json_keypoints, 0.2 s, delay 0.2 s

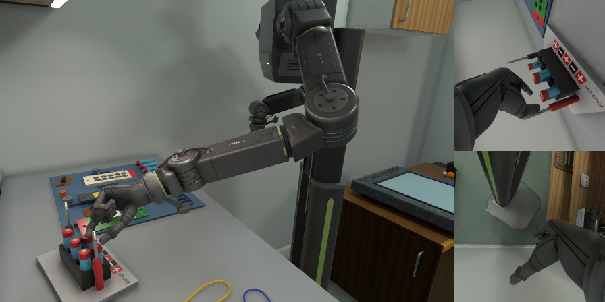R 86 -249 864, -5 -60 -80, 10 79 -60, 81, tips 13 -10 103, 18 89 104, 3 90 105, -11 90 102, -24 88 86. L 495 527 962, 43 74 -52, -88 48 -3, 12, tips 13 -23 105, 13 -57 105, 6 -37 55, -9 -35 49, -18 -34 45. Base. Camera 298 1018 1285, -6 -95 -31, -100 5 3
{"right": {"points": [92.0, -176.7, 960.1, 81.3, -288.6, 894.6, 91.5, -209.0, 834.0], "thumb": [12.6, -10.4, 103.3], "index": [17.7, 89.0, 104.3], "middle": [3.3, 89.6, 105.3], "ring": [-10.5, 89.9, 102.2], "little": [-23.7, 87.9, 85.8]}, "left": {"points": [443.4, 438.3, 1024.1, 480.7, 535.2, 961.8, 508.6, 519.8, 962.8], "thumb": [12.6, -22.7, 104.5], "index": [12.7, -57.5, 105.4], "middle": [5.7, -36.9, 54.8], "ring": [-8.7, -35.2, 48.8], "little": [-18.3, -33.6, 44.7]}, "base": [0.0, 0.0, 0.000]}

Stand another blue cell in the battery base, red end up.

{"right": {"points": [91.8, -176.5, 960.2, 81.1, -288.4, 894.7, 91.4, -208.7, 834.2], "thumb": [12.5, -10.3, 103.3]}, "left": {"points": [443.2, 397.1, 1090.5, 479.3, 480.2, 1010.1, 507.1, 462.8, 1011.3], "thumb": [12.7, -22.0, 104.5], "index": [12.7, -57.3, 105.4], "middle": [5.7, -36.9, 59.8], "ring": [-8.7, -34.0, 55.1], "little": [-17.3, -32.6, 48.7]}, "base": [0.1, 0.0, 0.000]}
